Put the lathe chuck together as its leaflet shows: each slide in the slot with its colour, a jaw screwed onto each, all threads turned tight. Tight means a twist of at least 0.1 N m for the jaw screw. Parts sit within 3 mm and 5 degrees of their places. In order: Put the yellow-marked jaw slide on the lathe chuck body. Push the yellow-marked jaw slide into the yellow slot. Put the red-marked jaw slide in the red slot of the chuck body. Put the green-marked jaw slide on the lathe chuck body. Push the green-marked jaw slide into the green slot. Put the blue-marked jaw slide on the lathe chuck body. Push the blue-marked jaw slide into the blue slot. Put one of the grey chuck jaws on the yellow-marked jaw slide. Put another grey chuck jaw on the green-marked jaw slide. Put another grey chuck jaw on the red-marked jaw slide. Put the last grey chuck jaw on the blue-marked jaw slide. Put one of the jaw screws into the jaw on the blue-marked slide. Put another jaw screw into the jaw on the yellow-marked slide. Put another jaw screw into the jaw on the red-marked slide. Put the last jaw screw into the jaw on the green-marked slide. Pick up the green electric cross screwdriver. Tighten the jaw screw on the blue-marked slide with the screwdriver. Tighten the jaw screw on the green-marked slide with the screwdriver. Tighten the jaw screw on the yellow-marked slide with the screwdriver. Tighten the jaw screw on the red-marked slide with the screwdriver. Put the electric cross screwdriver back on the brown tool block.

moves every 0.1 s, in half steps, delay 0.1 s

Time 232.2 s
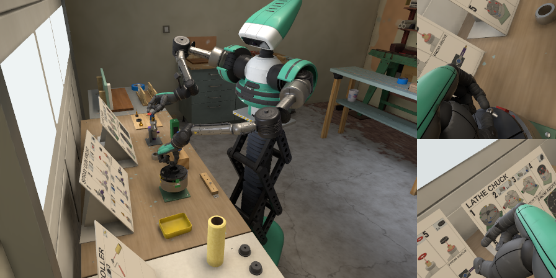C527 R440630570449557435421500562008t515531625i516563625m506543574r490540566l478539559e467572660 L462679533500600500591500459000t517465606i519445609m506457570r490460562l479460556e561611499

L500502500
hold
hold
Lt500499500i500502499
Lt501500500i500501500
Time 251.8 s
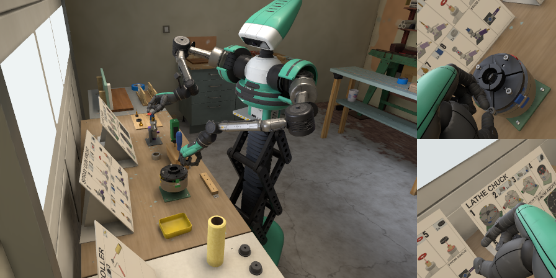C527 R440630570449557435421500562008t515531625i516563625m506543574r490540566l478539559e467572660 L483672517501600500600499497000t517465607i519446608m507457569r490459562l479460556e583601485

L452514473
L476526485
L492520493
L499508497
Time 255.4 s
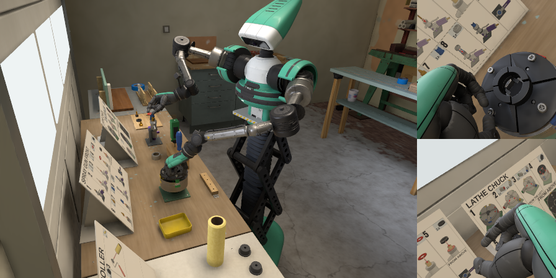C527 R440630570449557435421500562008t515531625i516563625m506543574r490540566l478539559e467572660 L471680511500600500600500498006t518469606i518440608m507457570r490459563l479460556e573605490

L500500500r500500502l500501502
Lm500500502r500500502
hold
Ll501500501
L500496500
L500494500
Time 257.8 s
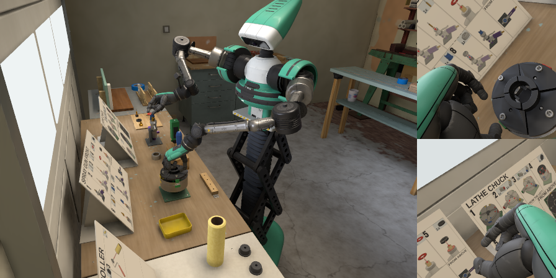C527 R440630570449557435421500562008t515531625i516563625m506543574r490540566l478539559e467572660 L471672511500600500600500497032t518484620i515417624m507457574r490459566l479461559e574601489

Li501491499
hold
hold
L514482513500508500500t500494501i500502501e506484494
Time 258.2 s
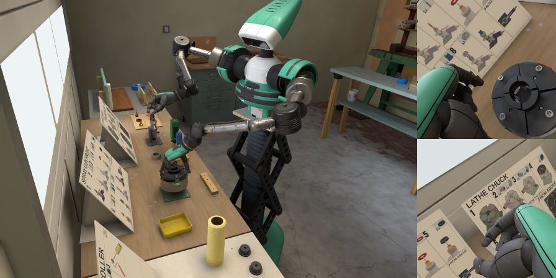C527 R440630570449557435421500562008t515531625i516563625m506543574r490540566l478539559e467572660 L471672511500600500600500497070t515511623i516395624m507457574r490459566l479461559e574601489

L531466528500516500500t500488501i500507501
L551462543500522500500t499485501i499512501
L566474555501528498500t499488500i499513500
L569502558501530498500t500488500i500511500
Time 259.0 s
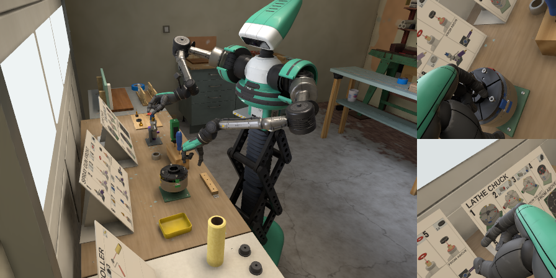C527 R440630570449557435421500562008t515531625i516563625m506543574r490540566l478539559e467572660 L489671526500600499595499468031t515485625i515420626m507457574r490459566l479461559e586600484

Lt500492500i500508500
L502500501501500498500t500498500i500506500
Lt500496500i500504500
Lt500497499i500505499m500500499l500500499
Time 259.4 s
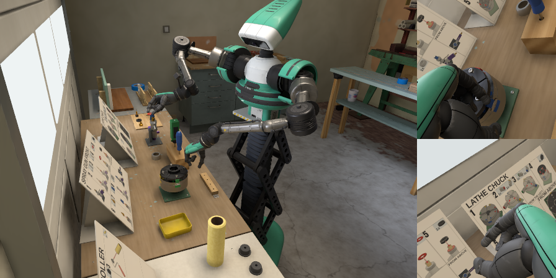C527 R440630570449557435421500562008t515531625i516563625m506543574r490540566l478539559e467572660 L491674528500600500593500464016t515475625i515431626m507457574r490459566l479461559e586600484

L498500499t500498500i500501500m499500500l499500500
L498512499t500499500l500500501
L498524499i500499500m500500501l500500501
L500532500499500502500
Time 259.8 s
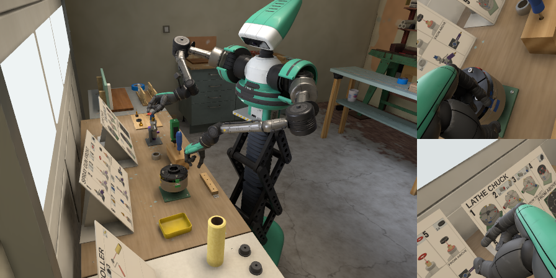C527 R440630570449557435421500562008t515531625i516563625m506543574r490540566l478539559e467572660 L491675528501600500593499464013t515473624i515434626m506457574r490459566l478461560e586600485

L497532501
L496528501
L491520497
L491510495
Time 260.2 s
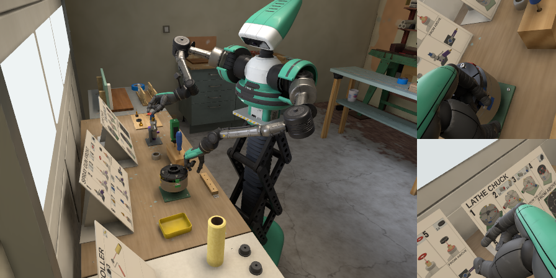C527 R440630570449557435421500562008t515531625i516563625m506543574r490540566l478539559e467572660 L490682528500600500593500464013t515473624i515434625m506457574r490459566l478461560e584604486

L491502497
L492500497
L492500497
hold
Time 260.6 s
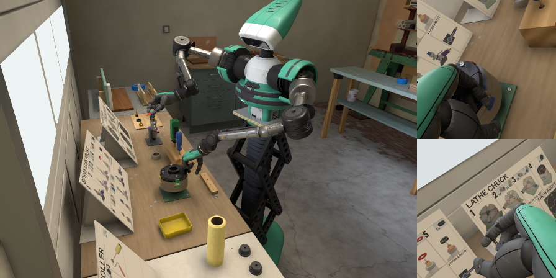C527 R440630570449557435421500562008t515531625i516563625m506543574r490540566l478539559e467572660 L489683527500600500593500464012t515473624i516436625m506457574r490459566l478461560e583604486

Li499496501
L497500497500500500500i498495501
hold
Li498494501
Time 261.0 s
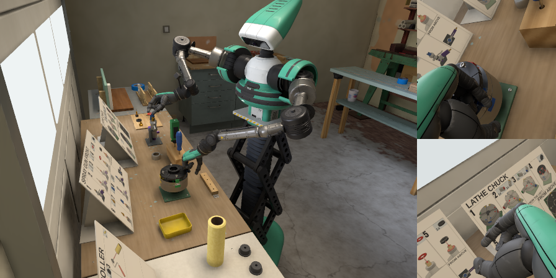C527 R440630570449557435421500562008t515531625i516563625m506543574r490540566l478539559e467572660 L489683527500600500593500463011t515473624i516437625m506457574r490459566l478461560e583604486

hold
Rt500496501i499506502m500500504r500499501 Li498493501
Rt500483502i499520503m499502519r500497512l501498506
Rt500468501i503532501m498522541r498512540l501500526 Li498493501
Rt500465498i503530498m498555544r497542553l497524546 Li498492501
Rt500474496i503522495m499552527r497567538l492560537
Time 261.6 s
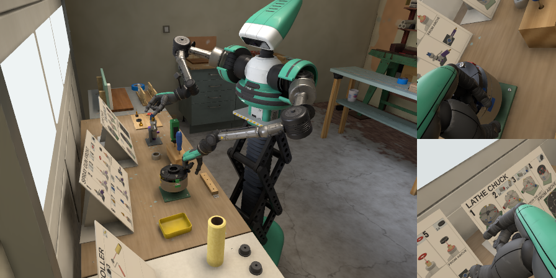C527 R440630570449557435421500562037t515513627i515584628m505547598r490538584l480536570e467572660 L489683527500600500593500463011t515473624i515436625m507457574r490459566l478461560e583604486

Ri504511497m500534507r500546514l492561513 Li498491501
Rm500517500r501522499l497534496
Rr500510498l500513494
R498500499501502498500t501502501i500497501m500496500r499501499l500496502 L497496497i498491501
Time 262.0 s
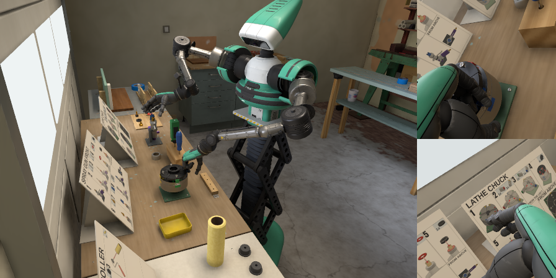C527 R440630570449557435421500562096t515488623i521604625m504602626r488599623l472597606e467572660 L489683527500600500593500463012t515473624i515435625m507457574r490459566l478461560e583604486

R502502501503512497500t501508502i500491501m500489500r500492499l500490504 L504478499i498490501
R505502504506524496500t500511502i500488501m500489500r500489500l500490504 L513456498502496501500
R511504504506536494500t500513501i500490500m500489500r500488500 L518434479508484503500
R514504507507546492500i500491500m500489500r500489500l500497500 L523420453514468507500i500503499
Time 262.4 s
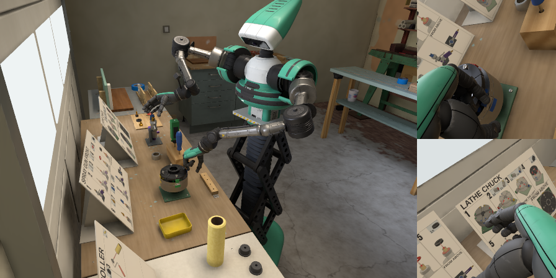C527 R440630570445559441427500568086t515494625i521595626m504595626r488595621l472590609e467571656 L490679527499600500593501464016t515473624i514427626m507457574r490459566l478461560e585603485

R518504508508554490500i500492500m500495500r500495500l500497500 L528412427519458511500i501507499e589468482
R520502509509560486500t500504499i500498500m500496500r500497500e502494416 L530412413523454512500e595466489
R518504508508562484500t500506499i500498499e511476415 L530412407523452514500i501504500
R516504510505562485500t500501500i500500499e518468419 L530414407520452515500
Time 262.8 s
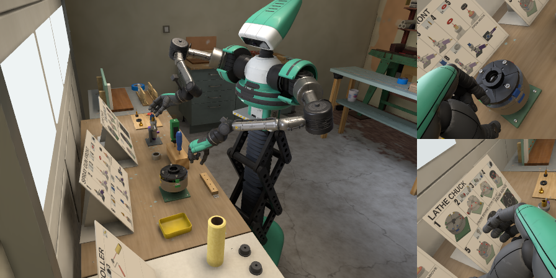C527 R443631574433566467456500590066t515504625i521586626m504586626r488586622l472586609e466571640 L495661514491599511599510491013t515473624i515432625m507457574r490459566l478461560e602597482

R513504511503562484500t500505500i500495500m500497500r500499500e522464429 L531414405519452519500
R512502513501562484500t500499500i500499501m500499500e524468438 L530416407516452520500
R512504513500564483500t500504499i500498500m500499499e525470447 L530422415514454520500
R512504513497564484500t500501500i500501500m500501500e518484460 L526428424511460518500
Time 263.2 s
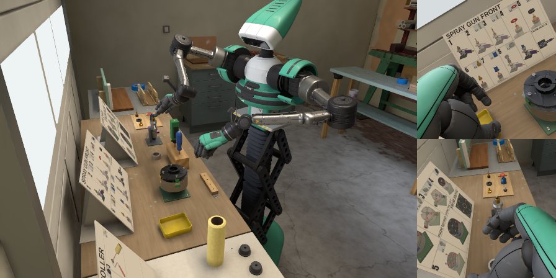C527 R446633577433575500499500600059t515509625i521583626m504583626r488585622l472586609e470565625 L501643495472594518593522527013t515473624i515433626m507457574r490459566l478461560e621592484

R510504514495562485500m500501500e505504479 L522442438507468515500
R509506516493560485500 L516456453504476512500
R507506517491562484500 L507476475502486507500
R507506517491562484500 L501492492501494503500
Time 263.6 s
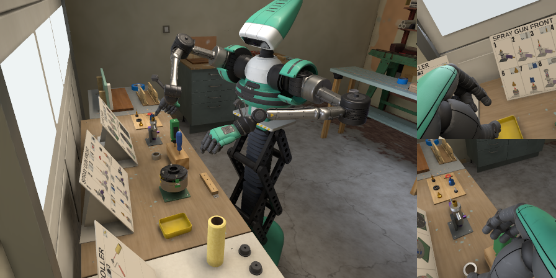C527 R449634581448582525543500590059t515510625i521584626m504584625r488584622l472586609e472565620 L505631481457589516581530550013t515473624i515433626m507457574r490459566l478461560e631590487

R509506518489562488500
R511506518489560490500
R511506518486560491500
R510506520486562491500
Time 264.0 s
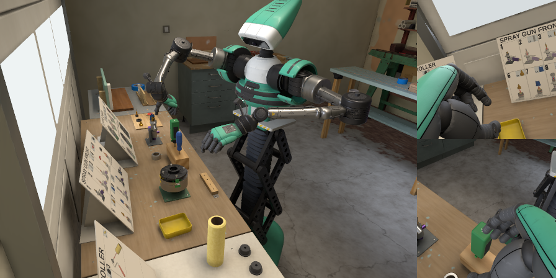C527 R452635585470588537578500563059t515510625i521584626m504584625r488584622l472586609e469570624 L505630480456588515579531553013t515473624i515433626m507457574r490459566l478461560e631590487

R510506520486562493500
R509508522485562495500e490504564
R509508522482562496500e492506578
R511506523482560498500e494512589
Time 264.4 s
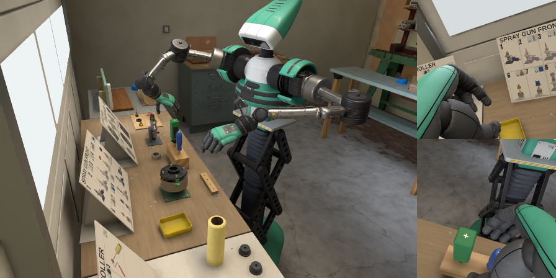C527 R455637589491593536597500523059t515510625i521584626m504584625r488584622l472586609e466572635 L505630480456588515579531553013t515473624i515433626m507457574r490459566l478461560e631590487

R511504523483560500500
R511504523484562503500
R514506522483562505500
R516506522483562505500
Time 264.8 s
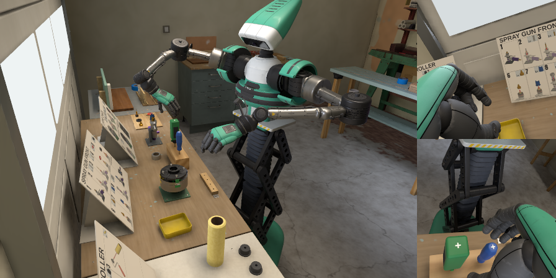C527 R458638593505597526598501479059t515510625i521584626m504584625r488584622l472586609e466574654 L505630480456588515579531553013t515473624i515433626m507457574r490459566l478461560e631590487

R515506524485562507500
R513506524485560507500
R516506522486560510500
R516506520488558511500
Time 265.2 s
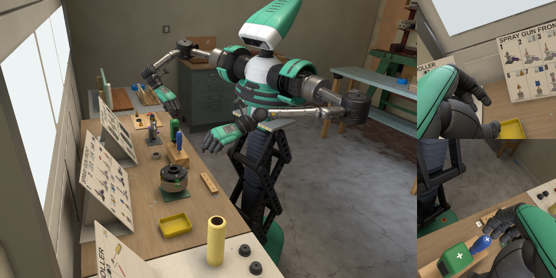C527 R461640597508599512579501438059t515510625i521584626m504584625r488584622l472586609e472578676 L505630480456588515579531553013t515473624i515433626m507457574r490459566l478461560e631590487

R515506518490554511500
R513504517492546510500
R511502512495538509500
R507502509498528506500
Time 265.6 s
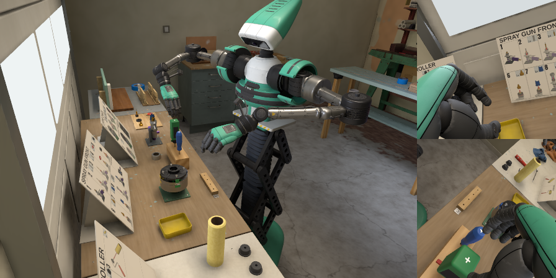C527 R463641600503600502549500413059t515510625i521584626m504584625r488584622l472586609e484586693 L506630480456588515579531553013t515473624i515433626m507457574r490459566l478461560e631590487

R505502504499516504500
hold
hold
hold
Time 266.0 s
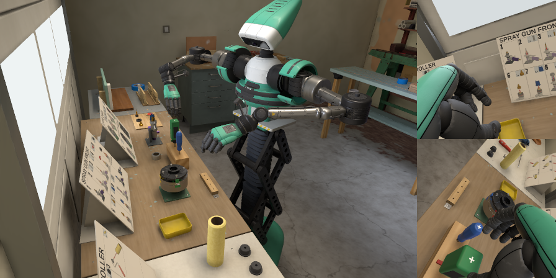C527 R465641601500600500537500407059t515510625i521584626m504584625r488584622l472586609e488590698 L506630480456588515579531553013t515473624i515433626m507457574r490459566l478461560e631590487

R499518502500496500500
R501538504
R502554505500496500500
R501562503
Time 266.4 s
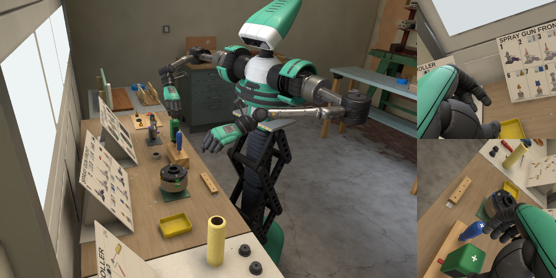C527 R465645602500600500538500408059t515510625i521584626m504584625r488584622l472586609e488590698 L505630480456588515579531553013t515473624i515433626m507457574r490459566l478461560e631590487

R501564503500498500500
R502560501
R500548500
R500536500
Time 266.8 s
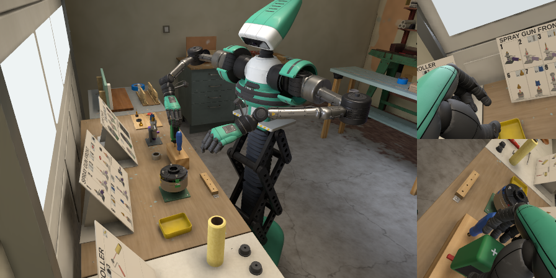C527 R465658602500600500540500408059t515510625i521584626m504584625r488584622l472586609e486590696 L505630480456588515579531553013t515473624i515433626m507457574r490459566l478461560e631590487

R502518501
hold
hold
hold
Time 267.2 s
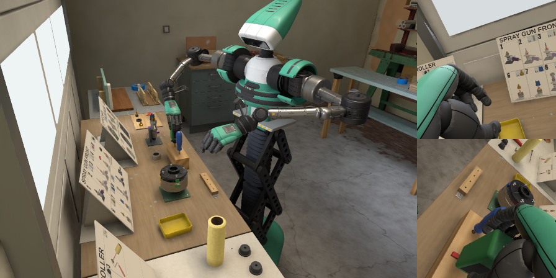C527 R465663602500600500540500408059t515510625i521584626m504584625r488584622l472586609e485590695 L505630480456588515579531553013t515473624i515433626m507457574r490459566l478461560e631590487

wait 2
Rt500504500i500496500m500495500r500495500l500495500
hold
Rt500504500i500496500m500495500r500495500l500495500
Rt500504500i500495500m500495500r500495500l500495500
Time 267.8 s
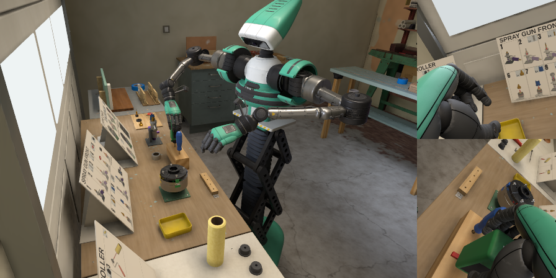C527 R465663602500600500540500408053t515513625i521581626m504580625r488581622l472582609e485590695 L505630480456588515579531553013t515473624i515433626m507457574r490459566l478461560e631590487

Rt500504500i500495500m500495500r500495500l500495500
Rt500504500i500494500m500495500r500495500l500495500
Rt500505500i500494500m500499500r500495500l500495500
Rt499505500i500494500r500495500l500495500
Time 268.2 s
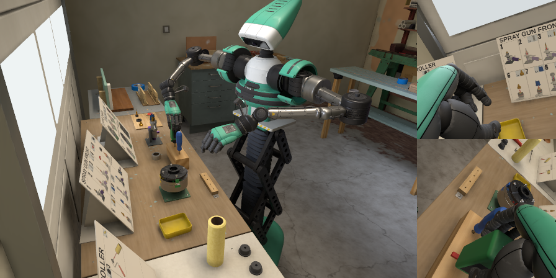C527 R465663602500600500540500408042t516517625i521575626m504575626r488575622l472576609e485590695 L505630480456588515579531553013t515473624i515433626m507457574r490459566l478461560e631590487

Rt500502499i500498499m500499499r500494500l500495500
Rt501515497i500491498m500495499r500498499
Rt502530491i500484496m500491498r500496499
R499500502t503539486i499479494m500490497r500494498
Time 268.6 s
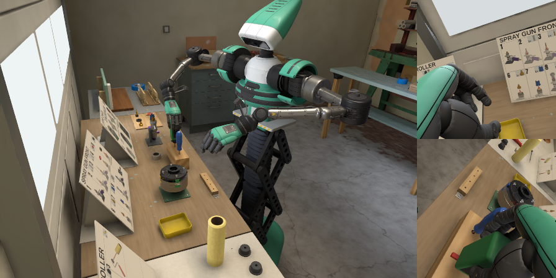C527 R465663602500600500540500408039t515519625i521572625m504573625r487572622l472570609e485590695 L505630480456588515579531553013t515473624i515433626m507457574r490459566l478461560e631590487

Rt503537487r500495499
Rt503537487i499477494m501488497r501494499l500498500
hold
hold
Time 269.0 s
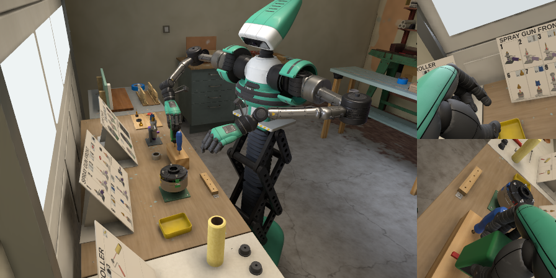C527 R465663602500600500540500408036t516521624i520572626m504572625r487571622l472568609e485590695 L505630480456588515579531553013t515473624i515433626m507457574r490459566l478461560e631590487

hold
R500474500
R500446500500498500500
R498418499500496500500
R501408498500488500500
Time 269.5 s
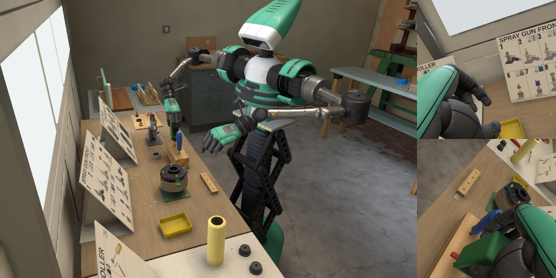C527 R465658602500600500540500408036t517521624i520572626m504571625r488571622l472567609e486590696 L505630480456588515579531553013t515473624i515433626m507457574r490459566l478461560e631590487

R501420498500468500500
R501440498500448500500t501538486i500478493
R506452496501436498500
R513456494500434500500
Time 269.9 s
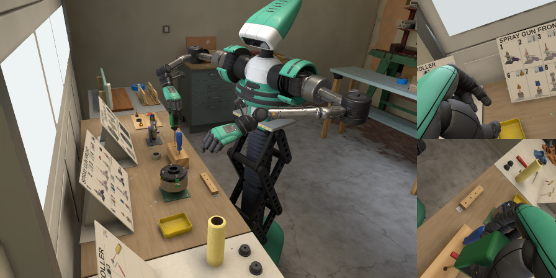C527 R465643602500600500558500419036t517521624i520572626m504571625r488571622l472567609e484587694 L506630480456588515579531553013t515473624i515433626m507457574r490459566l478461560e631590487

R524460491500434500500
R532466492500434500500
R539470490501434498500
R539472490501434498500
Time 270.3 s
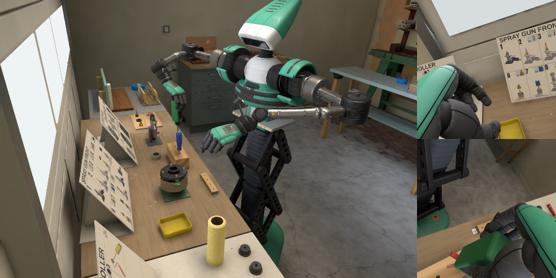C527 R469635601500600500589500454036t517521624i520572626m504571625r488571622l472567609e477582685 L505630480456588515579531553013t515473624i515433626m507457574r490459566l478461560e631590487

R540474489500434500500
R539476486500434500500
R539480480502436501500
R536482475502436501500e476472430
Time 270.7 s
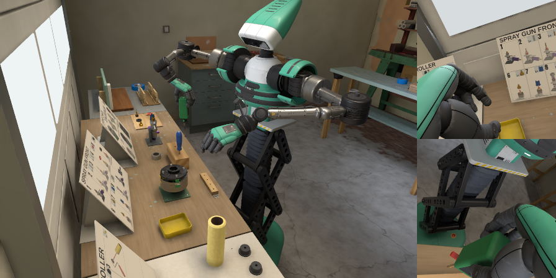C527 R477630599500600500600500500036t517521624i520572626m504571625r488571622l472567609e472578675 L505630480456588515579531553013t515473624i515433626m507457574r490459566l478461560e631590487

R534484469500436500500t500538486m500489496e479470425
R529484466500436500500
R526488462500436500500
R523490459500434500500
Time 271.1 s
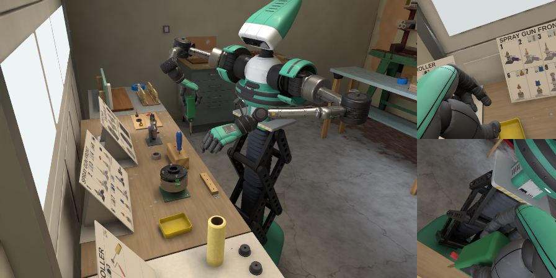C527 R484627593500600500589500545036t516521624i520571626m504571625r488571622l472567609e467573660 L505630480456588515579531553013t515473624i515433626m507457574r490459566l478461560e631590487

R519492458500434500500
R517494457500436500500e504474417
R516494455500436500500e516452419
R514494458500440500500e524442424
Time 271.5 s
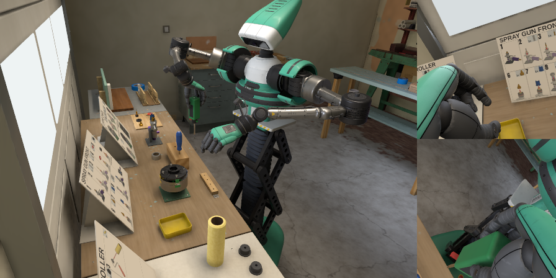C527 R488625584500600500558500581036t516521624i520571626m504571625r488571622l472567609e466569642 L505630480456588515579531553013t515473624i515433626m507457574r490459566l478461560e631590487

R509494474500462500500e520458456 L502498501
R503496491
R499498502498498499500
hold
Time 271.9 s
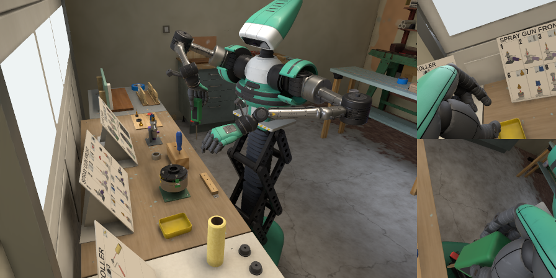C527 R490625578500600501533499594036t516521624i520571626m504571625r488571622l472567609e470561632 L506630480456588515579531553013t515473624i515433626m507457574r490459566l478461560e631590487

R499498502
R501498496500496500500
R505498479500474500500e517474470
R509496463499450502500e534452446
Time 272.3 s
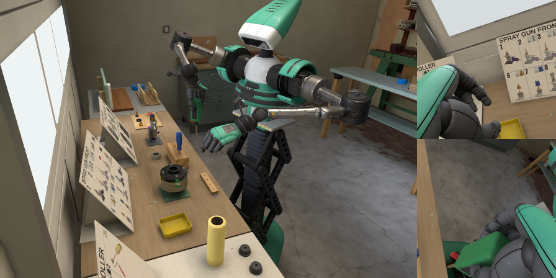C527 R490625579500600500532500595036t516521624i520571626m504571625r488571622l472567609e470561632 L505630481456588515579531553013t515473624i515433626m507457574r490459566l478461560e631590487

R511494455499438502500e545446437
R512496453500434500500e541458444
R511498455500434500500e541466451
R509496456499434502500e540468459
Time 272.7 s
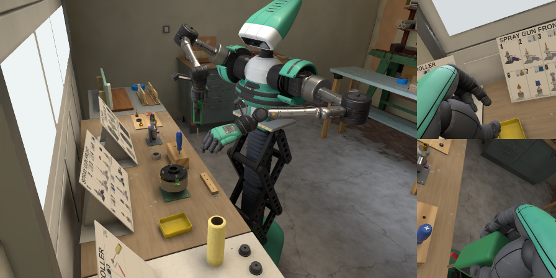C527 R492625570500600501492499600036t516521624i520571626m504571625r488571622l472567609e477552620 L506630480456588515579531553013t515473624i515433626m507457574r490459566l478461560e631590487

R507498456499436502500e531480466
R508496454498436499500e520492473
R508496454498434499500e513496481
R505498455500434500500e512498485
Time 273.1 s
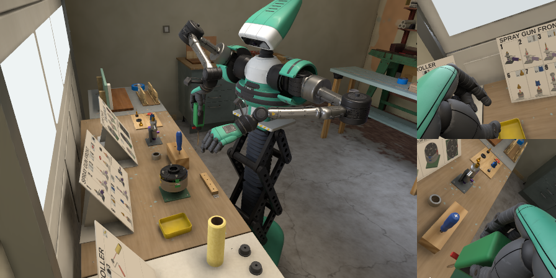C527 R493625561500600500448500585036t516521624i520571626m504571625r488571622l472567609e484548613 L505629480456588515579531553013t515473624i515433626m507457574r490459566l478461560e631590487

R503496455500434500500e510496491
R501496456500436500500
R499496455497436501500
R497498454497434501500e487510506
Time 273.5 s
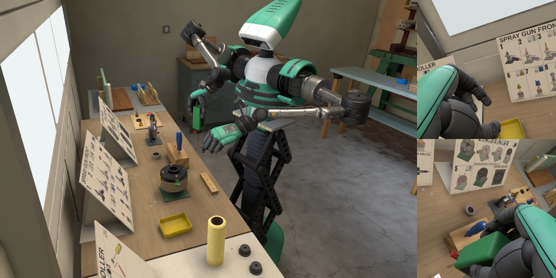C527 R494625551500600501415500552036t516521624i520571626m504571625r488571622l472567609e486548610 L505630480456588515579531553013t515473624i515433626m507457574r490459566l478461560e631590487

R492498457498434499500e483512511
R487498457500436500500
R483498458500436500500
R480498461498434499500
